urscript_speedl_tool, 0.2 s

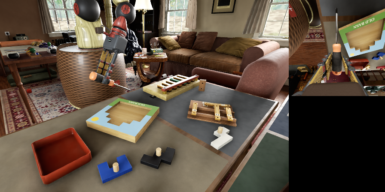R -176 211 626, -36 87 -34, 68 -1 -73, 35. Camera 348, -1 43 90, 100 1 0

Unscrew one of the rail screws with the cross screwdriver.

speedl(in_tool([0.139, 0.032, -0.171, 0.02, -0.58, 0.00]), a=5)
rq_move(197)
